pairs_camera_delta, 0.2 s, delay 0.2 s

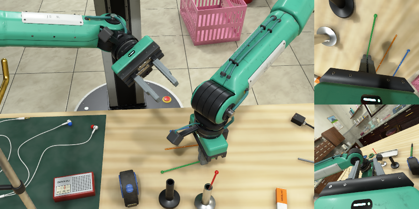R 15 -35 710, 62 67 -42, -74 67 -2, 40. L 117 137 832, 0 68 73, -32 -69 65, 3. Camera 711, 0 -68 -73

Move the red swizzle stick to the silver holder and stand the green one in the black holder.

R: position x=+0 y=+0 z=+0 | L: position x=-1 y=-15 z=-16 rotation rx=-0.5 ry=-1.3 rz=+1.2 grip=-3
